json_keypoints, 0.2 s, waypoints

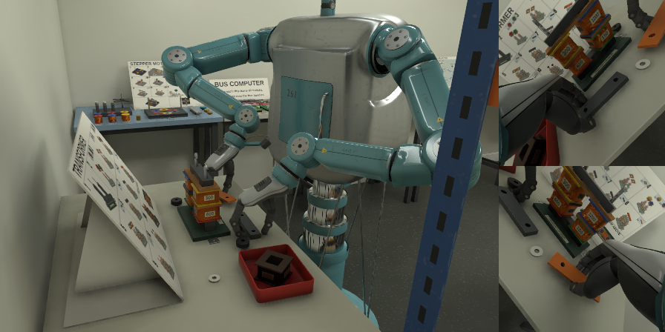R 359 -87 21, 3 0 -100, 100 1 3, 25, tips 14 25 124, 22 65 125, 3 65 126. L 402 134 15, 3 -1 -100, -92 39 -3, 37, tips 15 -21 124, 22 -73 125, 4 -73 125. Base. Camera 875 747 451, -56 -75 -34, -80 59 2
{"right": {"points": [355.4, -87.0, 141.3, 336.6, -87.4, 20.7, 381.6, -86.9, 22.1], "thumb": [14.0, 25.2, 124.0], "index": [21.7, 64.9, 125.1], "middle": [3.3, 65.5, 125.5]}, "left": {"points": [398.8, 135.5, 135.1, 375.8, 144.9, 14.3, 428.4, 122.9, 16.0], "thumb": [15.1, -20.5, 123.9], "index": [21.6, -72.6, 125.4], "middle": [3.6, -72.6, 124.9]}, "base": [0.0, 0.0, 0.000]}

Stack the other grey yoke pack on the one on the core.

{"right": {"points": [355.4, -86.9, 141.5, 344.1, -87.2, 21.1, 374.1, -86.9, 22.0], "thumb": [15.3, 41.1, 120.0], "index": [21.0, 56.0, 122.7], "middle": [4.1, 59.1, 123.8]}, "left": {"points": [398.8, 135.5, 136.1, 372.7, 146.2, 15.2, 431.6, 121.5, 17.1], "thumb": [14.4, -15.6, 123.9], "index": [21.6, -73.4, 125.3], "middle": [3.6, -73.5, 124.8]}, "base": [0.1, 0.1, 0.000]}
